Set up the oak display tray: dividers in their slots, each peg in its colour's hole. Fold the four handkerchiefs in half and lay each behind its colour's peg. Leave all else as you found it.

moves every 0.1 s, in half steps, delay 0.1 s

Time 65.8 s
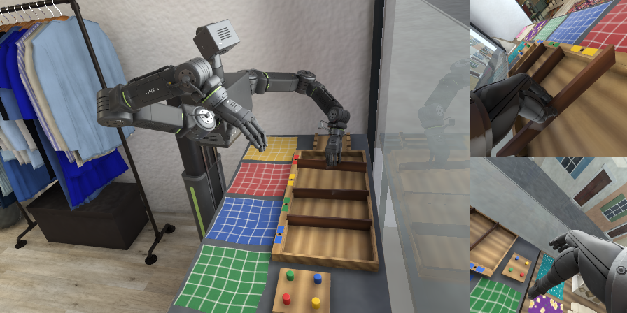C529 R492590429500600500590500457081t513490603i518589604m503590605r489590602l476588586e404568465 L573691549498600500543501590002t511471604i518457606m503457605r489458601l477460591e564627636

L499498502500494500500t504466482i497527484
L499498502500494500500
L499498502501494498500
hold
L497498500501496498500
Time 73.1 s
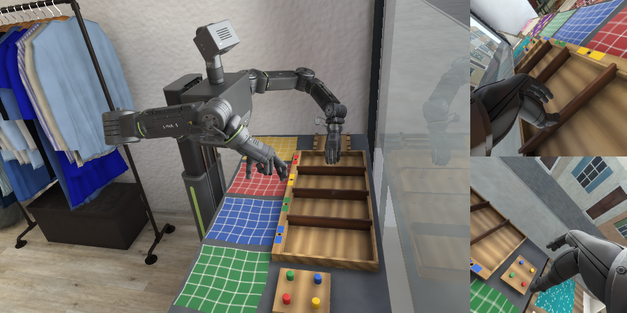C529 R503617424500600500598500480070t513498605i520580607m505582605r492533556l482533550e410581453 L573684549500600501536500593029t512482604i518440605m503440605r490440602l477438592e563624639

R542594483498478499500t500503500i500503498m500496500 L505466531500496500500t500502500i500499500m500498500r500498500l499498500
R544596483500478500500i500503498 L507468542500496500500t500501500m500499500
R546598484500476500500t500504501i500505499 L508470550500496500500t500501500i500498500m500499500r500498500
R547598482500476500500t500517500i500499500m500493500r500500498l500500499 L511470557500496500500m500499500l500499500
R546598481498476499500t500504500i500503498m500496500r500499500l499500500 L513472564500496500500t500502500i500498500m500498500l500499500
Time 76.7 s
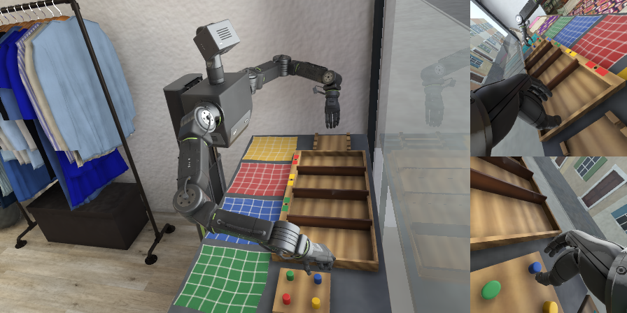C529 R530691413500600500594500533038t513514604i520564605m505565605r492533555l482533550e446642443 L583666593500600500527500596039t512486604i518435605m503435605r490434602l477433592e542612668

R499534502499500502500t500505500i500498500m500498500
R497536500t500501500m500499500
R498532499t500503500m500498500
R498526499t500498500m500499500
R500518500m500500501
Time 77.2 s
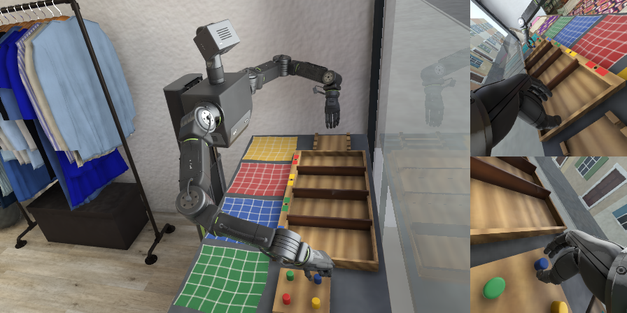C529 R529697413499600500594501533032t513518604i520562605m505562605r492533555l482533550e448645444 L583666593500600500527500596039t512486604i518435605m503435605r490434602l477433592e542612668

R499508502498500499500t500498500m500501500
hold
Rt500502500i500498500m500496499
Rt500505500i500496500m500495500
Ri500496500m500495500
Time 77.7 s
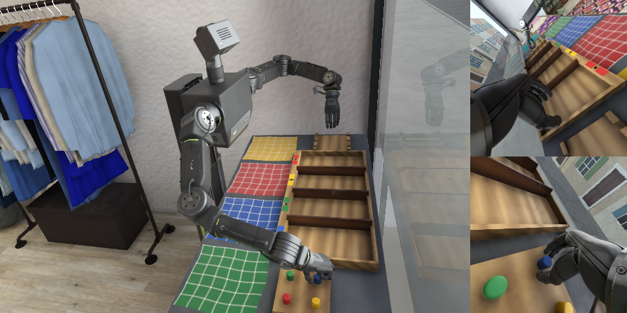C529 R530699413500600499594500533031t513517604i520561605m505561605r492533555l482533550e448645444 L583666593500600500527500596039t512486604i518435605m503435605r490434602l477433592e542612668

Rt500504500i500496500m500496500
Rt500504500i500496500m500495500
Rt500504500i500496500m500495500
Rt500504500i500496500m500495500
Rt500501500i500496500m500497500
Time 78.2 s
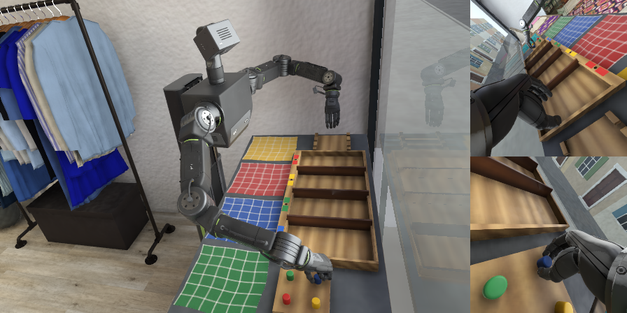C529 R530699413500600499594500533018t513523604i520555605m505554605r492533555l482533550e448645444 L583666593500600500527500596039t512486604i518435605m503435605r490434602l477433592e542612668

Rt500499500i500495500m500501500
Rt500508498i500498499m500496498
Rt502523492i499492497m500490495r500500498l500500499
Rt503529488i498489495m499487494l501500498
Rt503526489r500500497
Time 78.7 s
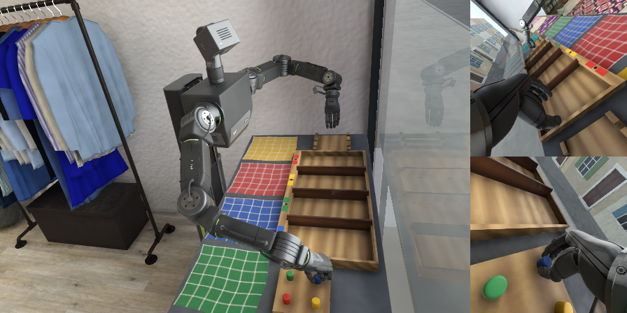C529 R530699413500600499594500533015t513525604i520553605m506552605r492533554l482533549e448645444 L583666593500600500527500596039t512486604i518435605m503435605r490434602l477433592e542612668

Rt503525490i498488495m499487494l501501498
Ri498486495m500487494r500500498l500500498
Rr500500498l500500498
Rt503526489m500486494r500500498l500500498
Ri497486495r500500498
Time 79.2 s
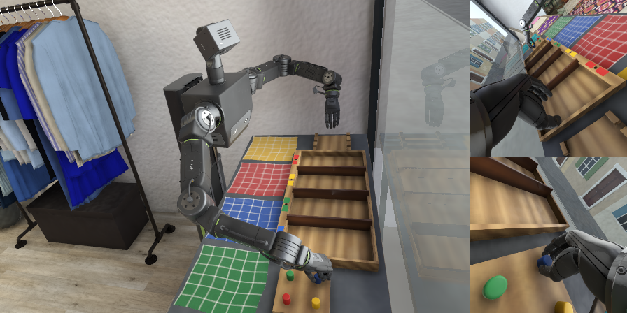C529 R530699413500600499594500533013t513526604i521553605m504552605r492533551l482533546e448645444 L583666593500600500527500596039t512486604i518435605m503435605r490434602l477433592e542612668

Rt503527488i497485494m500486493r500500498l500501498
hold
Rt503528487i497484494r499501498
R497496500t503529486m501485492l500501499
R497490500i496483493
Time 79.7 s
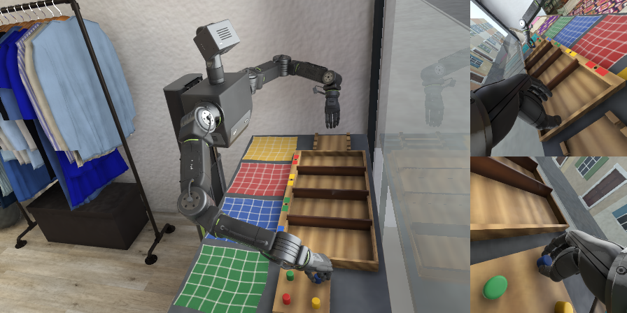C529 R530699413500600499594500533013t513527604i521553605m504551605r492534548l482534544e448645444 L583666593500600500527500596039t512486604i518435605m503435605r490434602l477433592e542612668

R499484502t504530486r500501499
R498476503t506533483i495482492m496481490
R498472503r500501500
R497470500r500501500
R497470500i500481492
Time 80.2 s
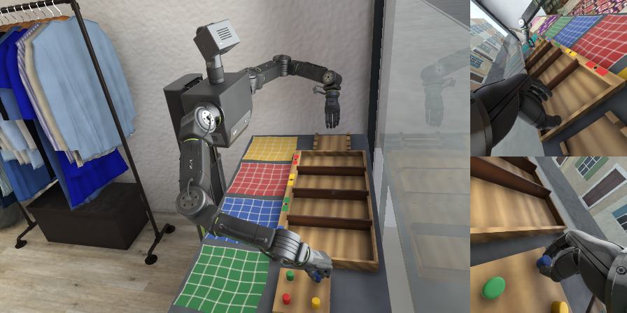C529 R530696413500600499594500533014t512526604i517553605m505551605r492535547l482535543e447644443 L583666593500600500527500596039t512486604i518435605m503435605r490434602l477433592e542612668

R499470502
R499472502
R499474502i497480491m500488493
R499480502t504524488i496481494m500497500
Rt502515492i498487495m500498501
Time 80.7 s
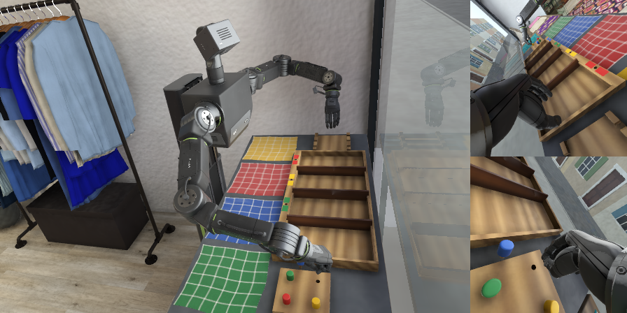C529 R530690413500600499594500533000t515544598i519547603m505536597r492536547l482535543e446642442 L583666593500600500527500596039t512486604i518435605m503435605r490434602l477433592e542612668

Rt498487507i501504502m501509508r500498508l500498507
Rt498491506i501499501m501506507
Rt498493505i500498501
Rt498498502i500496500
Ri500495500
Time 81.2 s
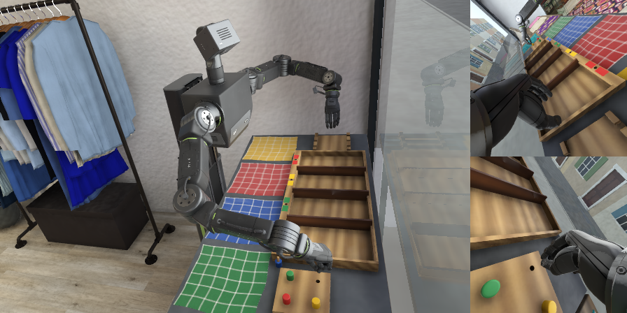C529 R530689413500600499594500533000t515538603i520547605m505540604r492534555l482533550e446641442 L583666593500600500527500596039t512486604i518435605m503435605r490434602l477433592e542612668

Rt498501499i499497499m500499500l501500500
Rt498502499r500500498l501500498
hold
Ri499497499m500501500r500500497l500500498
Rl500500498
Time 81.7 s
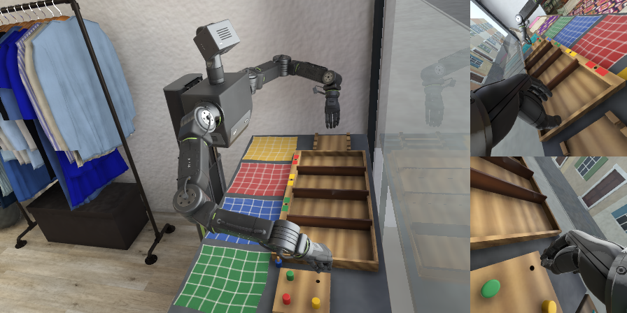C529 R530689413500600499594500533000t515538603i520546605m505539604r492534553l482533548e446641442 L583666593500600500527500596039t512486604i518435605m503435605r490434602l477433592e542612668

Rr500501498
Rl500501499
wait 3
R490498503
R484498506t498500500i499498499m500502501
R475498507t498495501i500501500m500507502r500500502l500500501
R471498509t498494501
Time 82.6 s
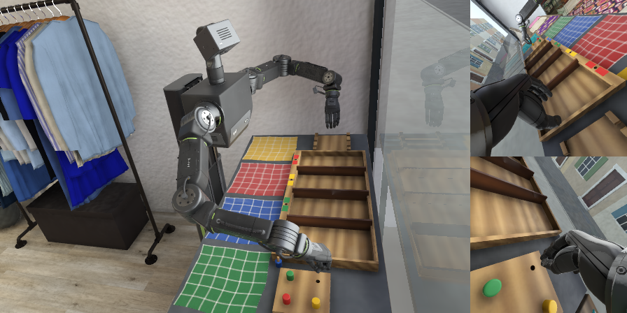C529 R528689413500600499594500533000t514538603i520546605m505539604r492534551l482534546e444641442 L583666593500600500527500596039t512486604i518435605m503435605r490434602l477433592e542612668

R467500508t498489501i500505500m500512501l500500501
R465500511t499495501i500501500m500504501r500500502l500500501
R463500510t500493500i500506500m500507500l500500501
R463500510t500498500i500502500m500502500r500500502l500500501
R465500511t500493500i500507500m500507500
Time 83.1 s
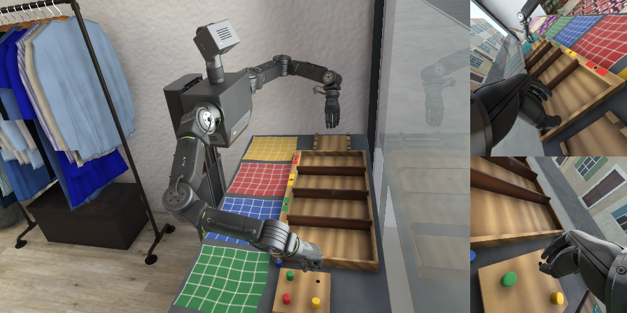C529 R522689415500600499594500533010t513528605i520551605m505551605r492534554l482534548e437638442 L583666593500600500527500596039t512486604i518435605m503435605r490434602l477433592e542612668

R465500511t500498500i500502500m500502500
R465500511t500493500i500506500m500506500l501499502
R466502510t500498500i500501500m500502500
R466504510t500493500i500506500m500506500l500499501
R469506509t500494500i500506500m500506500
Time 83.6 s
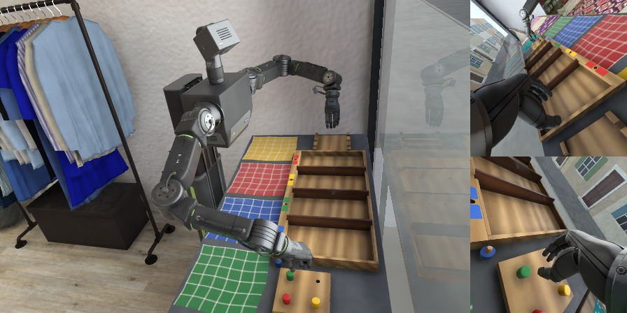C529 R515690417500600499594500533022t512522605i520557606m505557605r492534555l482533550e430633442 L583666593500600500527500596039t512486604i518435605m503435605r490434602l477433592e542612668

R471514509
R474522508
R483526507
R489528505
R495528504
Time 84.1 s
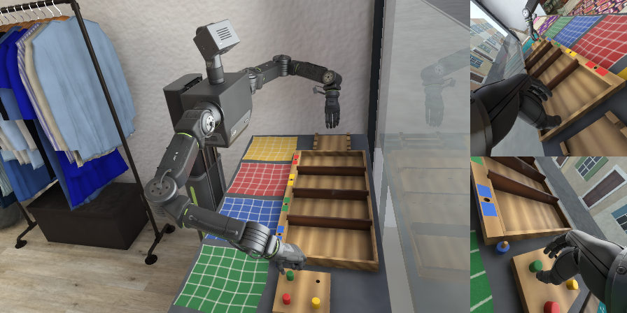C529 R511693418500600499594500533034t512516605i520563606m505563605r492534555l482533550e426632443 L583666593500600500527500596039t512486604i518435605m503435605r490434602l477433592e542612668

R497528500
R499524502
R499520502501500498500
R499514502
hold
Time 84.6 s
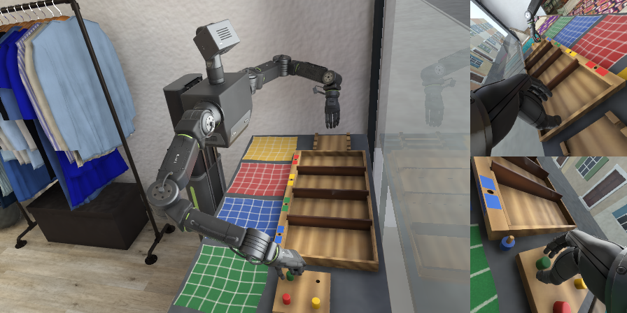C529 R510699418500600500594500533034t512516605i520563606m505563605r492534555l482533550e427636444 L583666593500600500527500596039t512486604i518435605m503435605r490434602l477433592e542612668

hold
hold
hold
Rt500506500i500494500m500495500
hold
Rt500506500i500494500m500495500
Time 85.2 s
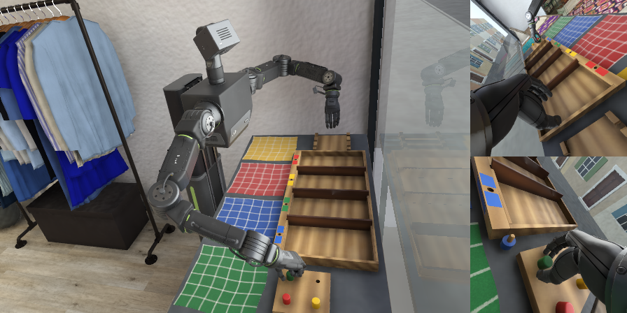C529 R510699418500600500594500533026t512520605i520558606m505559605r492534555l482533550e427636444 L583666593500600500527500596039t512486604i518435605m503435605r490434602l477433592e542612668

Rt500505500i500495500m500495500
Rt500504499i500497499m500497499
Rt500501500i500498500m500498500
Rt500502499i500497499m500499499
Rt501507498i499495499m500497499r500500498l501500498
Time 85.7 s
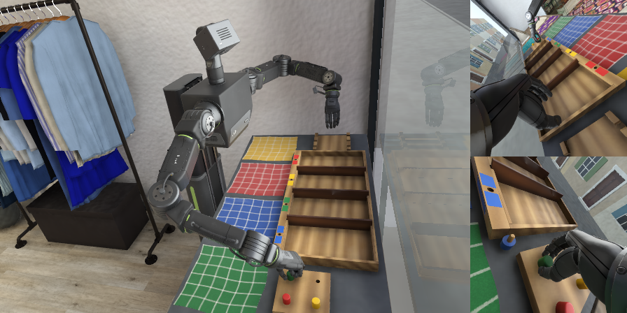C529 R510699418500600500594500533018t512524604i520554605m505555605r492534555l482533550e427636444 L583666593500600500527500596039t512486604i518435605m503435605r490434602l477433592e542612668

hold
Rm500497499r500500498l501500498
Rr500500498l500500498
Rr500500498l500500498
Rr500500498l500500498
hold
Rr500500498l500501498
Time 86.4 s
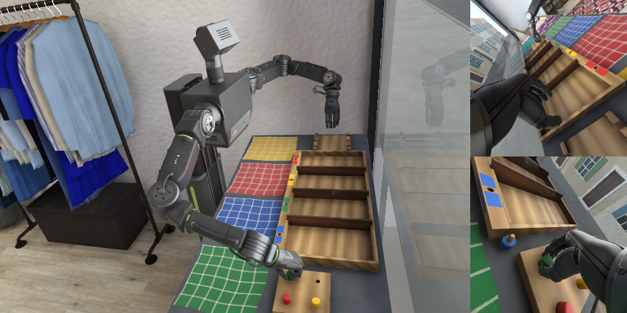C529 R510699418500600500594500533016t513525604i520554605m505554605r492534550l482533545e427636444 L583666593500600500527500596039t512486604i518435605m503435605r490434602l477433592e542612668

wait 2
R497494500r499501499l500501499
R497488500
R497482500
R499478502
R499476502
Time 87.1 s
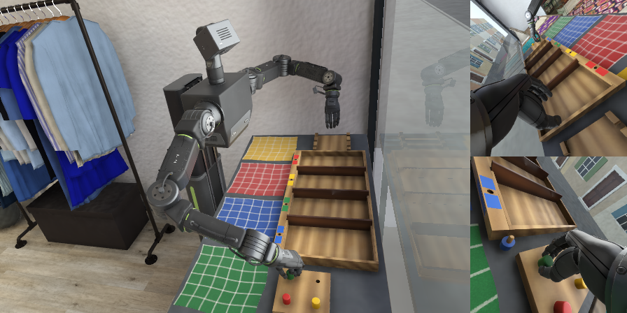C529 R510697418500600500594500533016t513525604i520554605m505554605r491535549l482535544e427635443 L583666593500600500527500596039t512486604i518435605m503435605r490434602l477433592e542612668

R499474502
R499474502
R499476502
R499478502
R497482500
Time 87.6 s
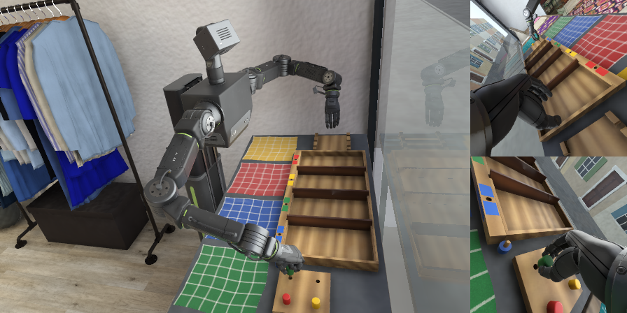C529 R510693418500600500594500533016t513525604i520554605m505554605r491535549l482535544e426632443 L583666593500600500527500596039t512486604i518435605m503435605r490434602l477433592e542612668

R497486500
hold
hold
hold
hold
R499486509500498500500
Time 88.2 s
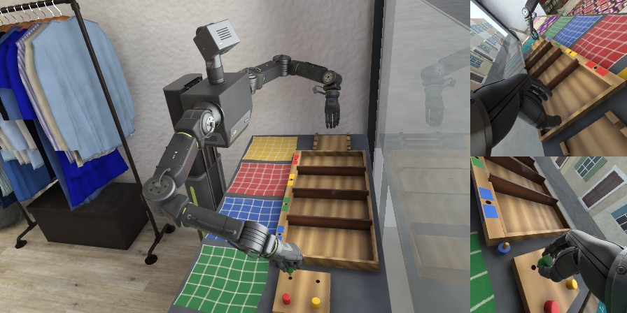C529 R510691418500600500594500533016t513525604i520554605m505554605r491535549l482535544e426630442 L583666593500600500527500596039t512486604i518435605m503435605r490434602l477433592e542612668

R497472518500494500500
R497462528500492500500
R497460535500490500500
R500470542500490500500t500505499r500501499e493456493
R500482547500490500500e494466495
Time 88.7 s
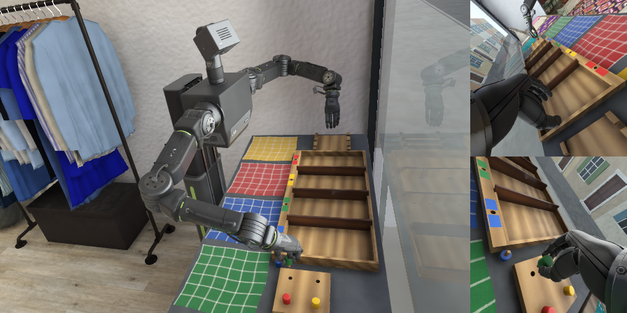C529 R510685423500600500593500538016t513525604i520554605m505554605r491535549l482535544e424624441 L583666593500600500527500596039t512486604i518435605m503435605r490434602l477433592e542612668

R500492554500488500500e495472496
R500498562500486500500e497478498
R501498567500486500500
R501498574502486501500
R501498580503486500500
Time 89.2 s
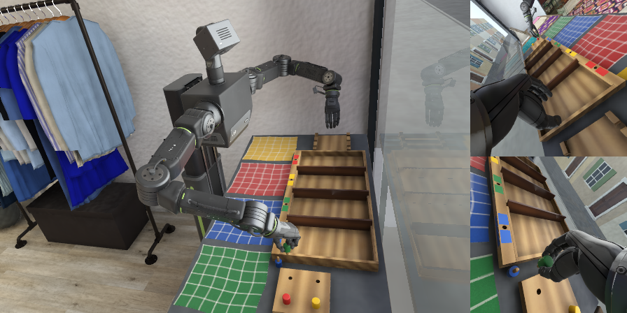C529 R511684435500600499589500545016t512524604i520553605m505554605r491536548l482535544e423618441 L583666593500600500527500596039t512486604i518435605m503435605r490434602l477433592e542612668

R502498586503484500500
R503498591501484498500
R505498595500484500500
R506498598500484500500
R507498599500484500500
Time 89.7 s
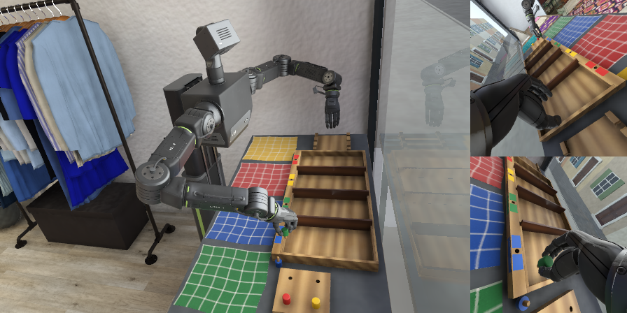C529 R512684453500600499584500555016t512524604i520553605m505554605r491536548l482535544e423619441 L583666593500600500527500596039t512486604i518435605m503435605r490434602l477433592e542612668

R507498599501484498500
R507500599501484498500
R509498597501484498500
R510498596500484500500
R509498593500484500500
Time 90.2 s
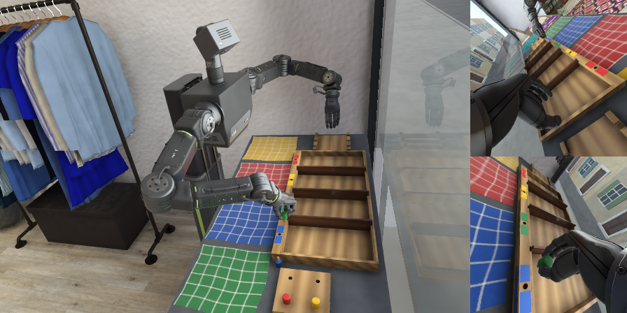C529 R514685472500600500577500564016t512524604i520553605m505554605r491536548l482535544e425630442 L583666593500600500527500596039t512486604i518435605m503435605r490434602l477433592e542612668

R512498590500484500500
R511498584501484498500
R513498578501486498500
R511502570500488500500
R510508564500490500500
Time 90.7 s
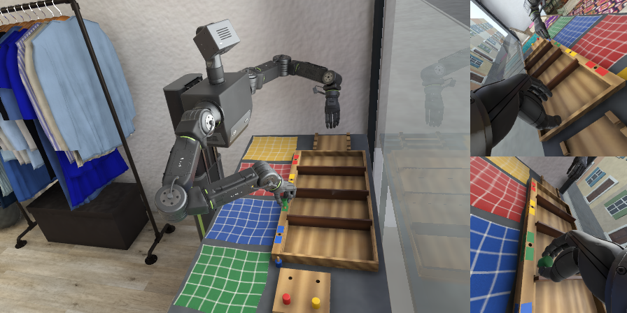C529 R516685489500600500570500571016t512524604i520553605m505554605r491536548l482535544e432643446 L583666593500600500527500596039t512486604i518435605m503435605r490434602l477433592e542612668

R509516559500490500500
R510524554501492498500
R508526547501492498500
R508526540
R505518528500496500500
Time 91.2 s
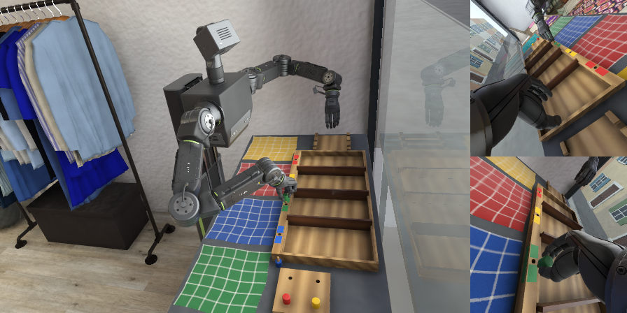C529 R519689499500600500566500575016t512524604i520553605m505554605r491536548l482535544e438652450 L583666593500600500527500596039t512486604i518435605m503435605r490434602l477433592e542612668

hold
hold
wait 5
R497500498
hold
hold
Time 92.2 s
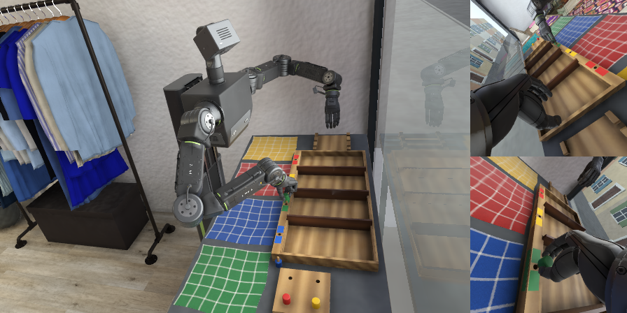C529 R519690501500600500565500576016t512524604i520553605m505554605r491536548l482535544e439654451 L583666593500600500527500596039t512486604i518435605m503435605r490434602l477433592e542612668

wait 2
R497500500
R497502500
R496506502
R497508500
R497508500
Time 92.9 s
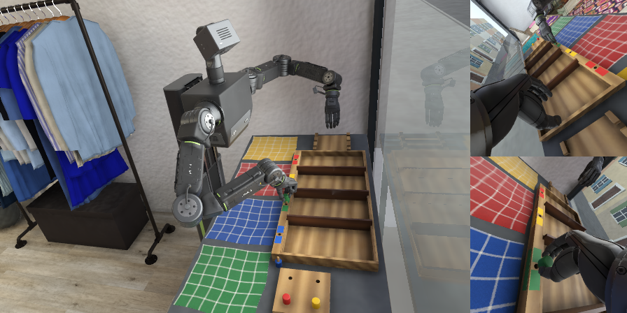C529 R519691501500600500565500576016t512524604i520553605m505554605r491536548l482535544e439654451 L583666593500600500527500596039t512486604i518435605m503435605r490434602l477433592e542612668

R497508500
R497510500
R497510500
R497508500
R497506500
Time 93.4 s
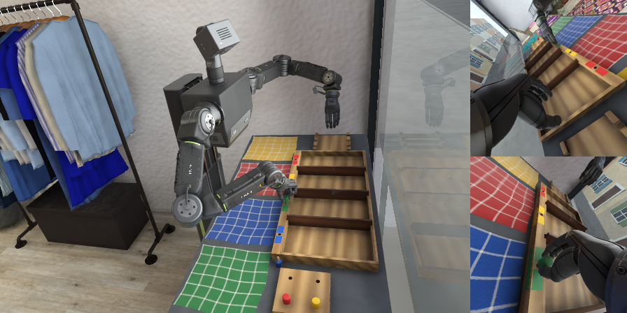C529 R519693501500600500565500576016t512524604i520553605m505554605r491536548l482535544e438655451 L583666593500600500527500596039t512486604i518435605m503435605r490434602l477433592e542612668

hold
R498502499
hold
hold
hold
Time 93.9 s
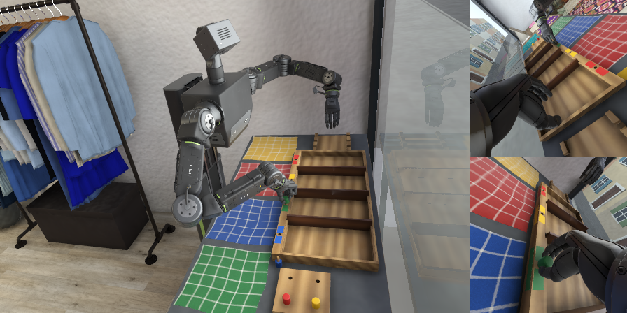C529 R519694501500600500565500576016t512524604i520553605m505554605r491536548l482535544e438655451 L583666593500600500527500596039t512486604i518435605m503435605r490434602l477433592e542612668

R497500500t502506499i500497499m500497499
R497502500
R497506500
R497508500
R497508500
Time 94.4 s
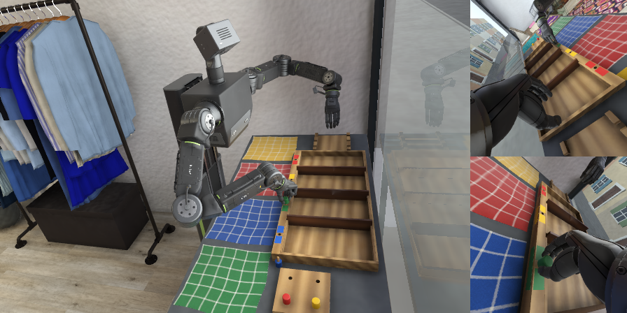C529 R519694501500600500565500576016t513524604i520553605m505553604r491536548l482535544e438655452 L583666593500600500527500596039t512486604i518435605m503435605r490434602l477433592e542612668

R498508499
R498508499
R498508499
R499506502
R499504502t500505498
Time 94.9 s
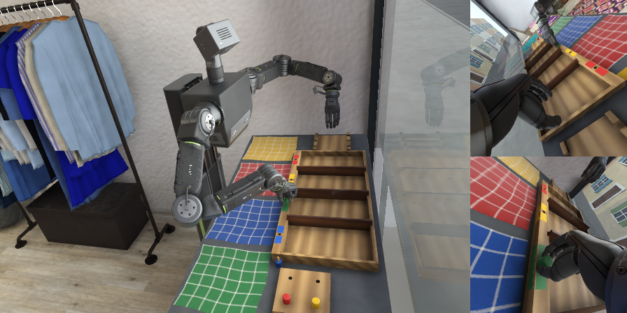C529 R519696501500600500565500576016t513524604i520553605m505553604r491536548l482535544e438655452 L583666593500600500527500596039t512486604i518435605m503435605r490434602l477433592e542612668

hold
hold
R498502499
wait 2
R497498500
R497494500
R498492499
R498490499
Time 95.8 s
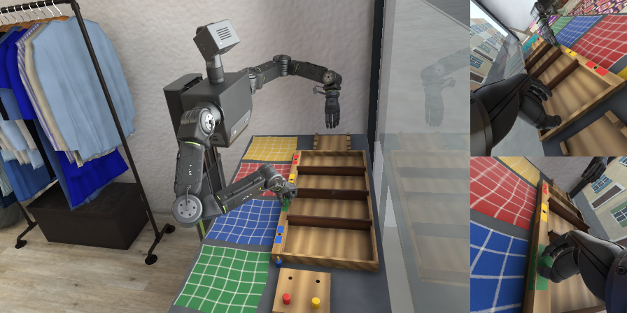C529 R519696501500600500565500576016t513524604i520553605m505553604r491536548l482535544e438655452 L583666593500600500527500596039t512486604i518435605m503435605r490434602l477433592e542612668

hold
hold
hold
Rt499506499
hold
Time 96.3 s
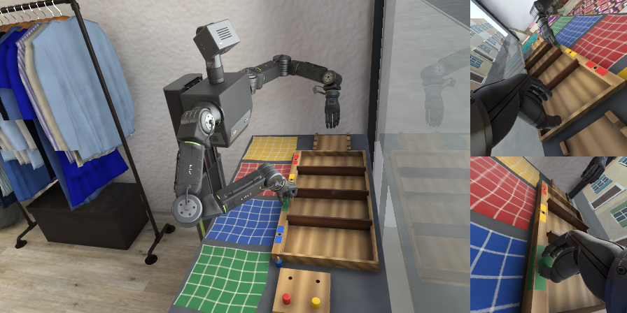C529 R519695501500600500565500576016t513524604i520553605m505553604r491536548l482535544e438655452 L583666593500600500527500596039t512486604i518435605m503435605r490434602l477433592e542612668

hold
R497502500t501505499m500498499
R499506502t501504500i500498500m500499500r500500501l500500501
R499508502r500499501
R500508500
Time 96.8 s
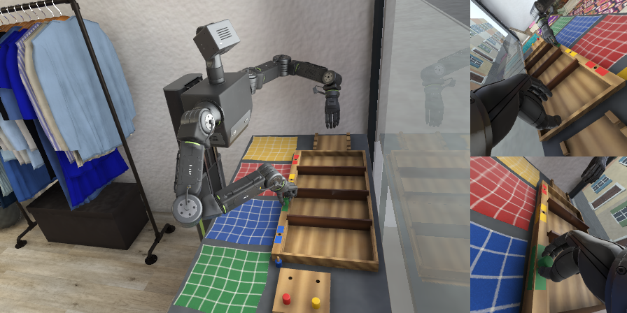C529 R519696501500600500565500576017t512524605i521553605m505554605r491535549l482535544e438655452 L583666593500600500527500596039t512486604i518435605m503435605r490434602l477433592e542612668

Rt500503499i499498499r500500501l501499501
Rr500500501
hold
Rl500500501
Rt501504499
Rt501505499m500498499
Rt500502500i500499500m500499500
R497498500t499500500i500499500m500500501
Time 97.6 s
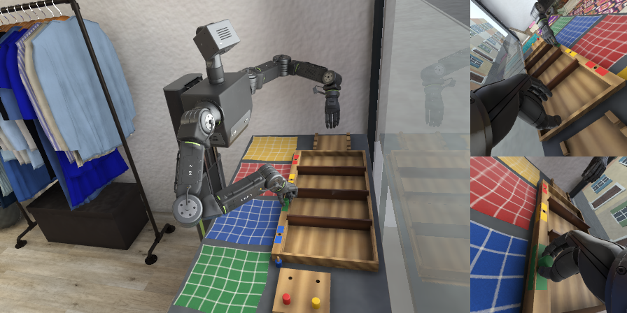C529 R519697501500600500565500576017t512524604i520553605m505554605r491535550l482534546e438656452 L583666593500600500527500596039t512486604i518435605m503435605r490434602l477433592e542612668

Rt500499500i500501500m500501500
Rt500498500i500502500m500502500
Rt500498500i500503500m500503500
Rt500497500i500503500m500503500
Rt500494500i500507500m500506500r500500502l500500501
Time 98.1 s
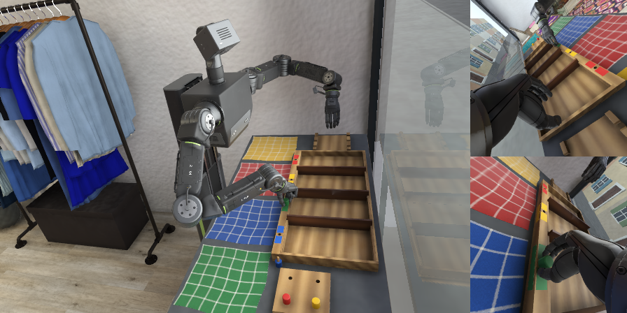C529 R519696501500600500565500576023t512521604i520556605m505557605r491535550l482534546e438655452 L583666593500600500527500596039t512486604i518435605m503435605r490434602l477433592e542612668

Rr500498503
Rm500504500r500499504l500500501
Rl500500501
Rl500500501
Rr500500501l500500501
Rt501500500l500500501
hold
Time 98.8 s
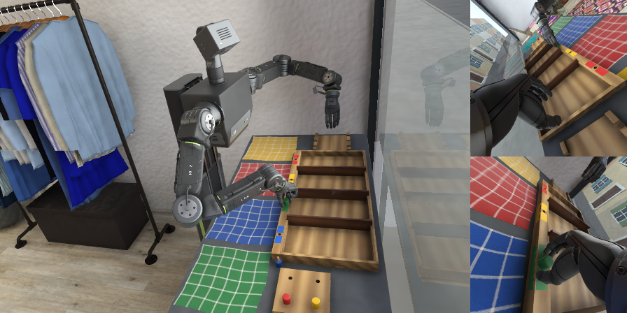C529 R519696501500600500565500576034t513516604i520562605m505562605r492534555l482534549e438655452 L583666593500600500527500596039t512486604i518435605m503435605r490434602l477433592e542612668

Rl501500501
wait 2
R498480499l500499501
R498460499
R498448499
R497448493
R498452472
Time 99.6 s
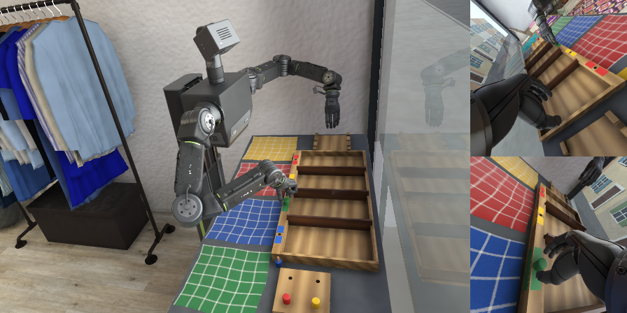C529 R519690501500600500565500576034t513516604i520562605m505562605r492534555l482533550e439653450 L583666593500600500527500596039t512486604i518435605m503435605r490434602l477433592e542612668

R501458447
R502468425502502501500
R503480411502506501500
R503490404500514500500
R503496401500518500500
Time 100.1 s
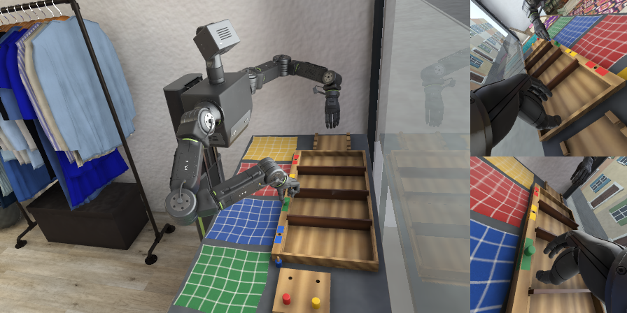C529 R520684487500600500567500574034t513516604i520562605m505562605r492534555l482533550e435644445 L583666593500600500527500596039t512486604i518435605m503435605r490434602l477433592e542612668

R502498398500522500500
R503498394500524500500
R502498388498526499500e476468492
R503500386498526499500
R503500384498526499500
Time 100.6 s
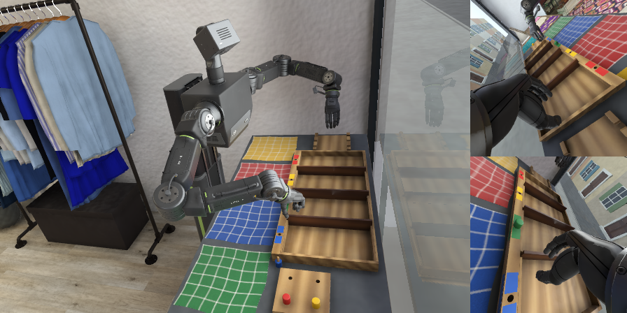C529 R521684466500600501578500562034t513516604i520562605m505562605r492534555l482533550e430637443 L583666593500600500527500596039t512486604i518435605m503435605r490434602l477433592e542612668

R504500382500528500500
R504500382500528500500
R504502382497528500500
R503502384497526500500
R503500384497526500500
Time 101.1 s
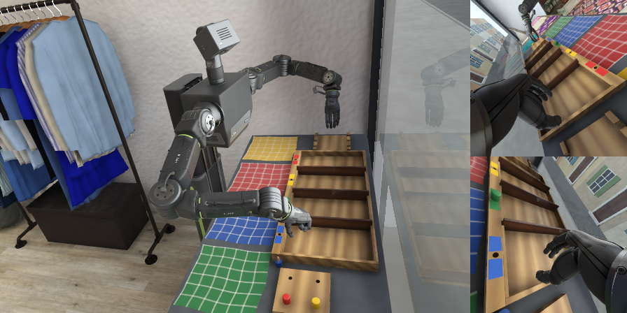C529 R522684442500600501589500546034t513516604i520562605m505563605r492534555l482533550e430635443 L583666593500600500527500596039t512486604i518435605m503435605r490434602l477433592e542612668

R503500386498526499500
R502502391500526500500
R503502394499526502500
R504502399497524500500
R505502405497524500500
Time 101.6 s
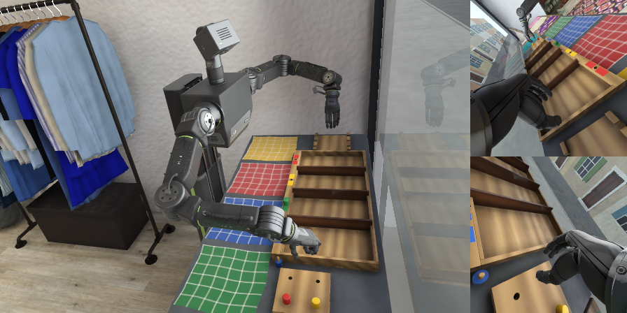C529 R523685420500600501595500530034t513516604i520562605m505563605r492534555l482533550e435638442 L583666593500600500527500596039t512486604i518435605m503435605r490434602l477433592e542612668

R503502411497522500500
R504504416497520500500
R502506422497516500500
R503516431498512499500
R503524438
